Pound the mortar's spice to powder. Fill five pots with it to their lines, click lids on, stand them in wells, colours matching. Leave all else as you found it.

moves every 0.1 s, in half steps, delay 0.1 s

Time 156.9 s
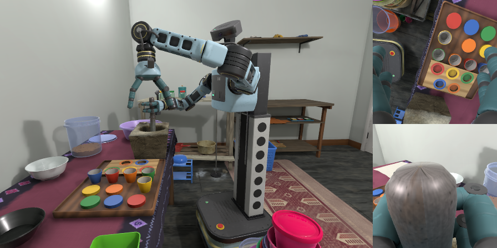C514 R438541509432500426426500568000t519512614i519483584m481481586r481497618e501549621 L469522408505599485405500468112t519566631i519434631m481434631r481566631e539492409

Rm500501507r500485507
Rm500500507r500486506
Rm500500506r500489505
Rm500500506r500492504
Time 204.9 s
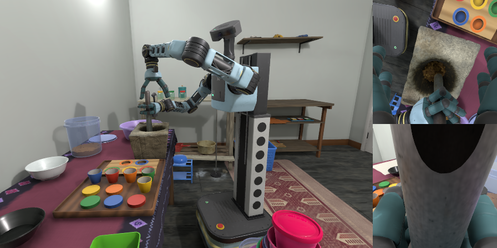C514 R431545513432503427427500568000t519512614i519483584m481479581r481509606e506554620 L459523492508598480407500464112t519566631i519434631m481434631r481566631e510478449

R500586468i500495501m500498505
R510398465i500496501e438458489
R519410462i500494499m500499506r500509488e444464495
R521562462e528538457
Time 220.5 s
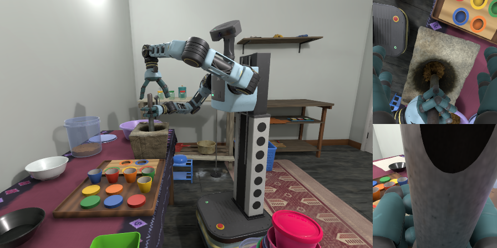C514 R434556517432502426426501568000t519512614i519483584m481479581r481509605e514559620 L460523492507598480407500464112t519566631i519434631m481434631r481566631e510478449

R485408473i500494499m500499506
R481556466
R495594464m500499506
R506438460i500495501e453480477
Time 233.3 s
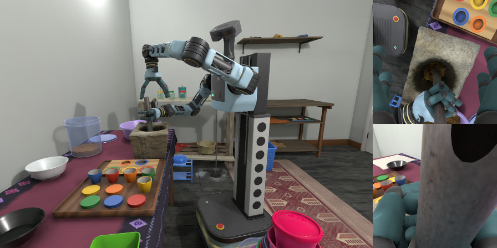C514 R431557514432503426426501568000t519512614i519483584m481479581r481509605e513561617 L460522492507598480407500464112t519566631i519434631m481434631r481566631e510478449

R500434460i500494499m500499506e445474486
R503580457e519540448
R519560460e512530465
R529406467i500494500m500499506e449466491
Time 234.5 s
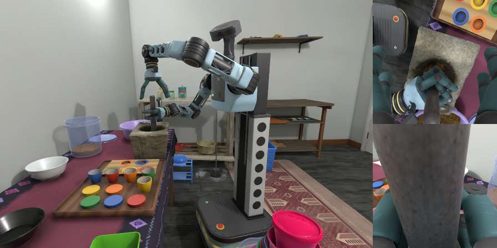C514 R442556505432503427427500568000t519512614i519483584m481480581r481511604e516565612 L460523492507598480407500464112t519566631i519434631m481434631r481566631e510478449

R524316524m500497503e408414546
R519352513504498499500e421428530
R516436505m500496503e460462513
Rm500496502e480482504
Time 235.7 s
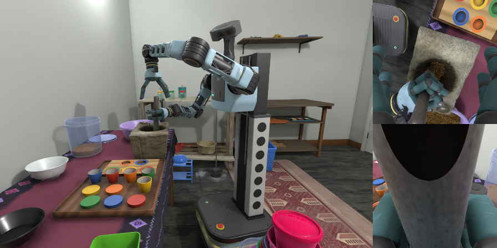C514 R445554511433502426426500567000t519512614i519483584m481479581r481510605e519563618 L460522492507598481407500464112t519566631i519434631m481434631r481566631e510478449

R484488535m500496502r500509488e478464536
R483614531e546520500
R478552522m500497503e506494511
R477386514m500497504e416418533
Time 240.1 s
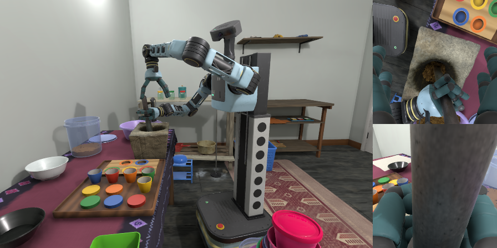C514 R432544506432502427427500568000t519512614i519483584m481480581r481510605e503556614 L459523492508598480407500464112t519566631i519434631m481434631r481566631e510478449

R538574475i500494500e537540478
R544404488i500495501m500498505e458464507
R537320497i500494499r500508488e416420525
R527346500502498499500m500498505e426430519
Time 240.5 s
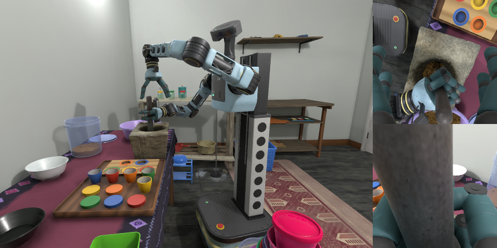C514 R437541503432502427427500568000t519512614i519483584m481480581r481511604e503557612 L459523492508598480407500464112t519566631i519434631m481434631r481566631e510478449

R521430500i500495501e461460510
Rm500497504e480480504
Ri500496501m500497503
hold
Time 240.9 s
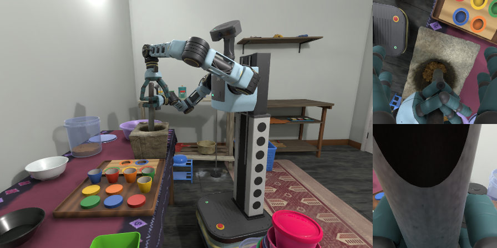C514 R439533503432503426426500568000t519512614i519483584m481480581r481511604e499553613 L460523492507598480407500464112t519566631i519434631m481434631r481566631e510478449

Rm500496502
R509580501
R520712502501500497500e618592481
R531670511503500497500m500495501e599568500
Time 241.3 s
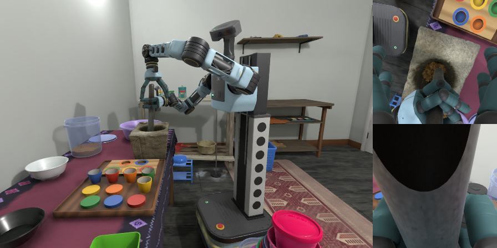C514 R439544503432502427427500568000t519512614i519483584m481480581r481510604e506559613 L460523492507598481407500464112t519566631i519434631m481434631r481566631e510478449

R538470521e493476532
R536416528e465448549
R529550531m500496503e544506526
R524604534e564520523
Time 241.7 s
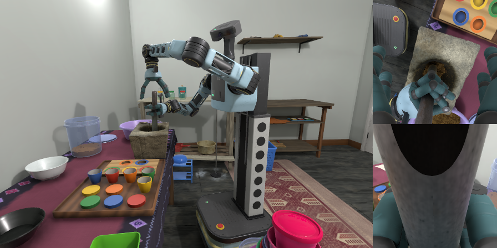C514 R444547507432502426426500568000t519512614i519483584m481479581r481510604e511560617 L460523492508598481407500464112t519566631i519434631m481434631r481566631e510478449

R510454537m500497503e479454545
R500404540e445426558
R487532538m500497504e516490524
R488614533e554524506
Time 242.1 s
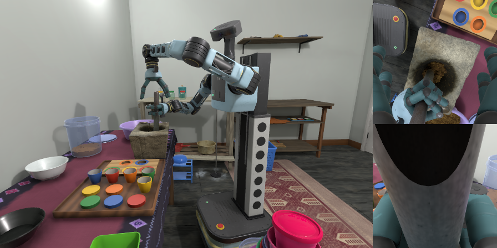C514 R443547513432502426426500568000t519512614i519483584m481479581r481510604e513556623 L459523492508598480407500464112t519566631i519434631m481434631r481566631e510478449

R483500524e486470523
R481382519m500498504r500509488e417408542
R468482517m500498504r500509488
R466608511r500509488
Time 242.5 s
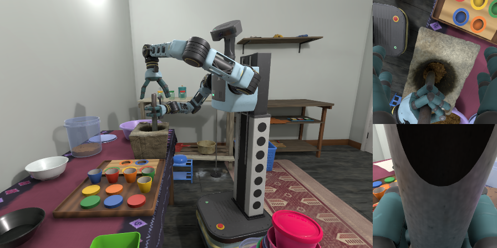C514 R439545517432502426426500568000t519512614i519483584m481479581r481510605e510553625 L459523492508598481407500464112t519566631i519434631m481434631r481566631e510478449

R472552498
R477390488e427444502
R476438478i500494499
R474588473
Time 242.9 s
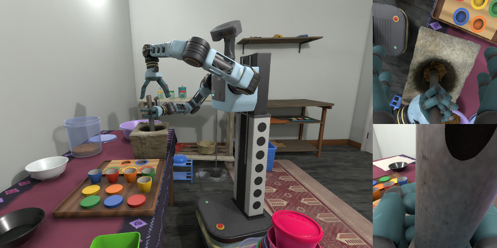C514 R433544516432502426426500568000t519512614i519483584m481480581r481510605e507553623 L459523492508598480407500464112t519566631i519434631m481434631r481566631e510478449

R487574466i500494500
R498414463i500495501e436460485
R508432460i500494499e445470486
R509578457e523542448
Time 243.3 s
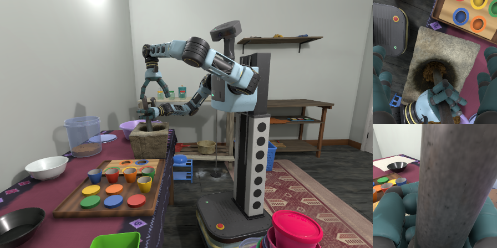C514 R430544510432501426426500568000t519512614i519483584m481480581r481510605e504555617 L459523492508598480407500464112t519566631i519434631m481434631r481566631e510478449

R521574462i500494500e522538464
R532416469i500495501e453468492
R538432475i500494499m500499505r500508488e467478502
R541580478m500499506e552544473
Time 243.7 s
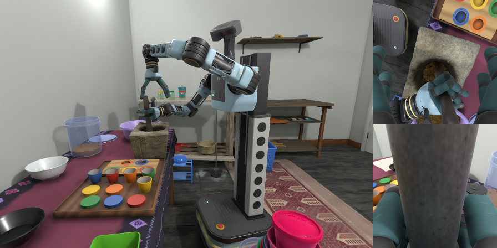C514 R434544505432502426426500568000t519512614i519483584m481480581r481510604e504558613 L459523492508598480407500464112t519566631i519434631m481434631r481566631e510478449

R545574490i500494500m500498505e546536492
R547410502i500495501e468466519
R545432511i500494499m500498505r500508488e479470532
R542578514i500495501e567530506
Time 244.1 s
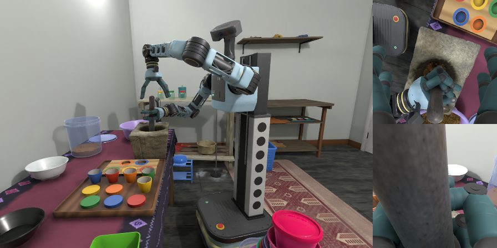C514 R440544504432502427427500568000t519512614i519483584m481480581r481510604e507559613 L459523492508598481407500464112t519566631i519434631m481434631r481566631e510478449

R539572523i500496501e554518523
R529410533i500495501e465446547
R519426540m500497504e469448554
R512576538i500496501m500497503e557514520
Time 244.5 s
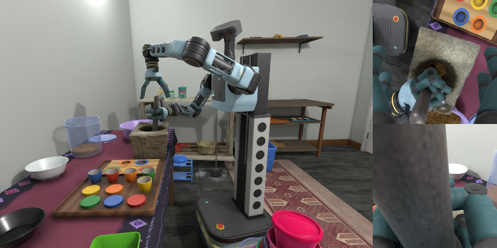C514 R444544509432502426426500568000t519512614i519483584m481480581r481511604e510558618 L460523492507598481407500464112t519566631i519434631m481434631r481566631e510478449

R508594537e555514522
R498438534m500496503e462442544
R488400533e433420553
R474536531r500509488e506490517
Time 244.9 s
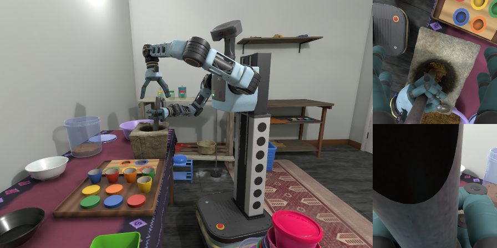C514 R443545514432501426426500568000t519512614i519483584m481480581r481510604e512556623 L460523491507598481407500464112t519566631i519434631m481434631r481566631e510478449

R477618526m500496502
R477502514
R477386505m500496502
R465484501m500496502r500509488
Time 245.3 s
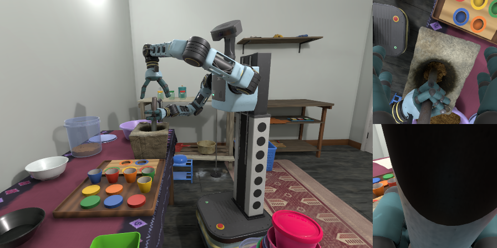C514 R438548517432502426426501568000t519512614i519483584m481479581r481510605e513556624 L460523492507598481407500464112t519566631i519434631m481434631r481566631e510478449

R465608495r500509488
R474546483e484508478
R484390476m500497503e418440499
R485448467i500494499
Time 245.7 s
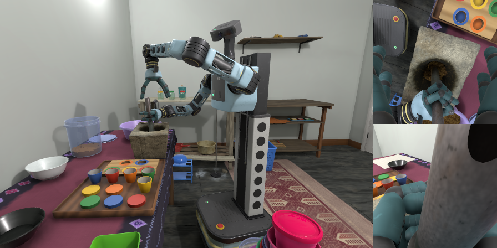C514 R432550515432503426426501568000t519512614i519483584m481479581r481510605e509556620 L460522492507598480407500464112t519566631i519434631m481434631r481566631e510478449

R486594463
R500564462i500494500m500497504
R513394462i500495501e435454487
R521318472i500494499m500498505r500509488e404414510
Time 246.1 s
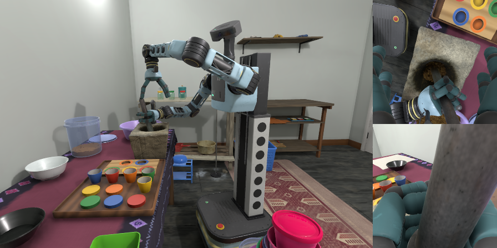C514 R430551509432503426426501568000t519512614i519483584m481479581r481510605e507558615 L460523492507598480407500464112t519566631i519434631m481434631r481566631e510478449

R520354483504500499500
R517436494i500494500
Ri500495501
R504488499i500496501
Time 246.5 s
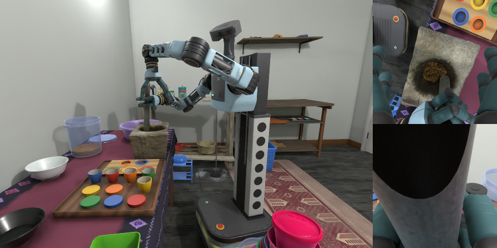C514 R432533507432503427427500568000t519512614i519483584m481480581r481510605e499551616 L460523492507598480407500464112t519566631i519434631m481434631r481566631e510478449

hold
R504500499
R505594490
R508722480
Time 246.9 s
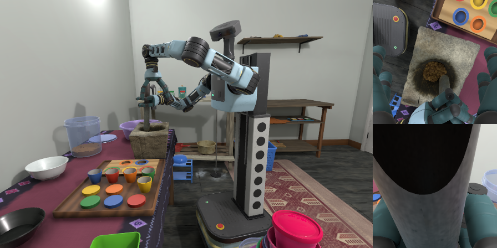C514 R432535507432502426426500568000t519512614i519483584m481480581r481510605e500552615 L460523492508598480407500464112t519566631i519434631m481434631r481566631e510478449

R522654476m500497504e570576463
R538452481e477484499
R548428487i500494499e469472516
R547572489502500499500e555536487
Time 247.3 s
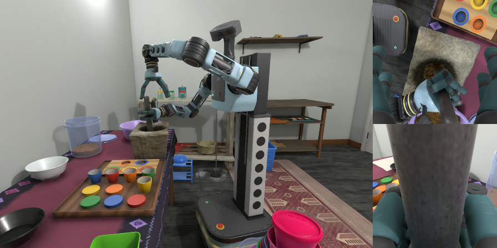C514 R435544504432502427426500568000t519512614i519483584m481480581r481510605e505559612 L459523492508598480407500464112t519566631i519434631m481434631r481566631e510478449

R549584501e558534502
R543422516i500495501e474466529
R540420525i500494500m500497504e473460547
R534566527i500495501e559518519
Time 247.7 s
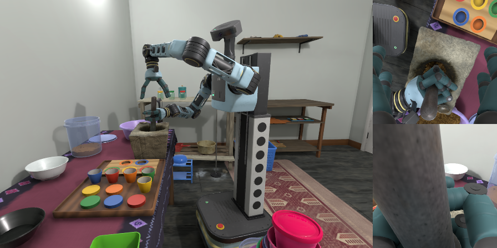C514 R442544505432502427427500568000t519512614i519483584m481480581r481510605e509560614 L460523492508598481407500464112t519566631i519434631m481434631r481566631e510478449

R529582533i500496501e557514528
R516422537e465444549
R507418542e460438557
R496562539e540504521
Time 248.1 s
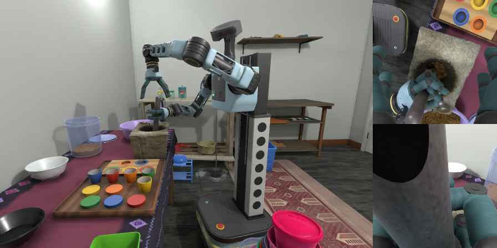C514 R444545511432502427427500568000t519512614i519483584m481480581r481510605e512558620 L460523492507598481407500464112t519566631i519434631m481434631r481566631e510478449

R495606535e553518514
R488462527e469454535
R481388525r500509488e419412549
R466512524r500509488e482480514
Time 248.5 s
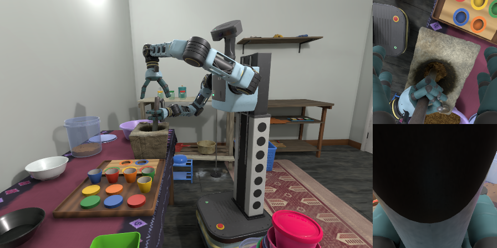C514 R441547516432502427427500568000t519512614i519483584m481479581r481510605e513556624 L460523491507598481407500464112t519566631i519434631m481434631r481566631e510478449

R469610516r500509488e531528484
R473520502e480488498
R477376495e418432514
R475426487i500494499e445468499
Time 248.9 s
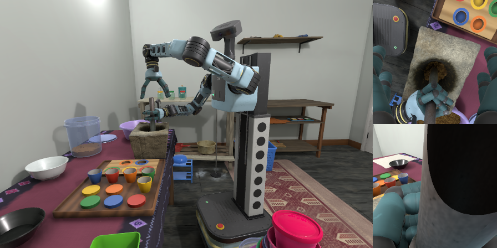C514 R436549517432502427427501568000t519512614i519483584m481479581r481510606e511555623 L460523492507598480407500464112t519566631i519434631m481434631r481566631e510478449

R476566485
R483650480i500494500
R490496474i500495501
R497382465i500494500m500497503e417444497
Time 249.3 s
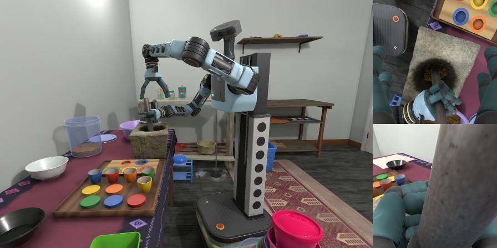C514 R431556514432503426426501568000t519512614i519483584m481479581r481510605e512560617 L460522492507598480407500464112t519566631i519434631m481434631r481566631e510478449

R497482459i500494499e467496475
R505594458e523544448
R517512461i500495500e491512471
R529394466i500494499e444462495
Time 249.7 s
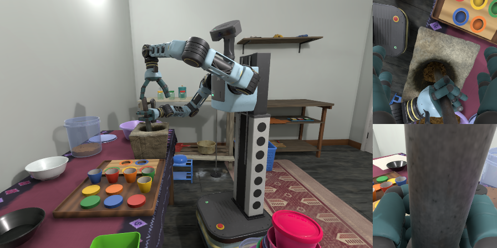C514 R431555508432504427427500568000t519512614i519483584m481480581r481510605e509561613 L460522492507598480407500464112t519566631i519434631m481434631r481566631e510478449

R534486468m500498505r500509488e495506485
R539596473e555550468
R544512486i500495500e513514496
R547394497i500495501e460462519
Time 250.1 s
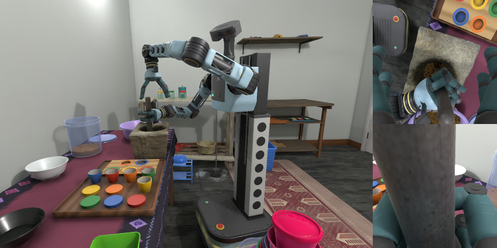C514 R436555503432504427427500568000t519512614i519483584m481480581r481510604e511564610 L460522492507598480407500464112t519566631i519434631m481434631r481566631e510478449

R542492505i500494500m500499505e514498517
R544596511i500495501m500498505e573534504
R538510521i500496501e522498529
R535390531m500497504r500508488e457444550
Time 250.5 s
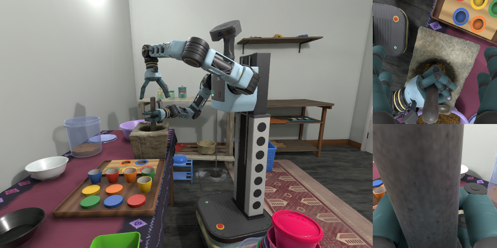C514 R442555505432503427427500568000t519512614i519483584m481480581r481511604e515564612 L460522492507598480407500464112t519566631i519434631m481434631r481566631e510478449

R522478535m500497503e503478543
R520606536e571522519
R510534537m500496502e522490537
R502386537e440424555
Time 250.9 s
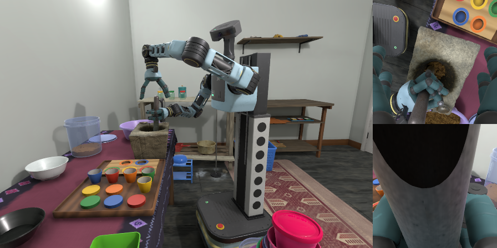C514 R445555511432503426426500568000t519512614i519483584m481480581r481510605e519563618 L460522492507598480407500464112t519566631i519434631m481434631r481566631e510478449

R485454538m500495501e466452545
R482598535e545518502
R481578525e524506509
R480406515e433428532
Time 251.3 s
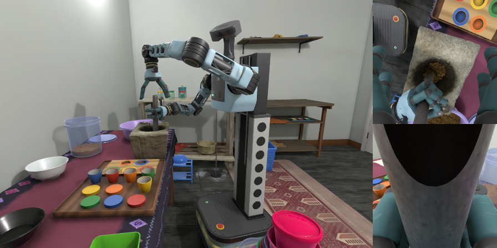C514 R441554516432501426426500568000t519512614i519483584m481479582r481509606e519561621 L460522492507598480407500464112t519566631i519434631m481434631r481566631e510478449

R472416511m500496502r500509488e422428533
R463564508e498510486
R468606500m500497503r500509488e517532474
R477466486m500497504e451468497
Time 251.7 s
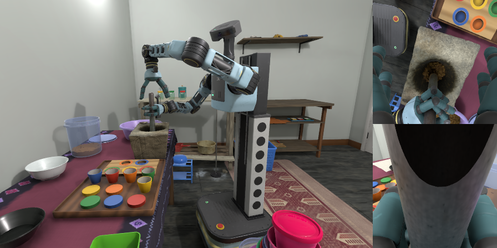C514 R435555517432502427427500568000t519512614i519483584m481479581r481509605e514559621 L460523492507598480407500464112t519566631i519434631m481434631r481566631e510478449

R486332483i500495501m500498505e398408516
R493328485i500494499
R506396492506498498500m500499506
Ri500495501
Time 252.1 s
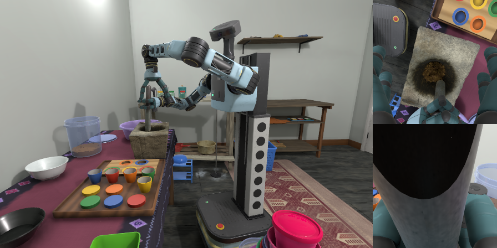C514 R432534515432503427427500568000t519512614i519483584m481479581r481509605e503548623 L459523492508598480407500464112t519566631i519434631m481434631r481566631e510478449

Ri500496501
hold
hold
R487632487503500497500
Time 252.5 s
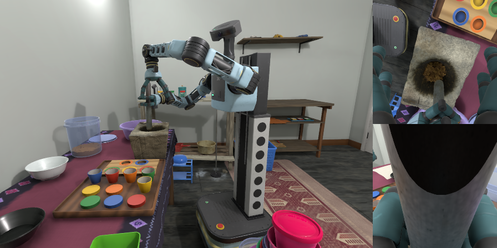C514 R433533515432502426426500568000t519512614i519483584m481480581r481510605e502548623 L459523492508598480407500464112t519566631i519434631m481434631r481566631e510478449

R483728478
R491614467e523558455
R509430463e443466487
R514464460i500494500m500499506e463486484
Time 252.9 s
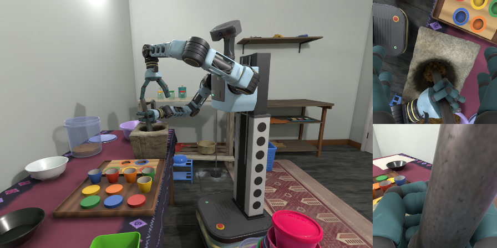C514 R430550511432502426426500568000t519512614i519483584m481480581r481510605e507558616 L459523492508598480407500464112t519566631i519434631m481434631r481566631e510478449

R521598460i500494499e533546452
R529548466i500495501m500498505e512526471
R538400473i500494500r500509488e449462499
R540458481i500494499m500498505r500508488e484490503
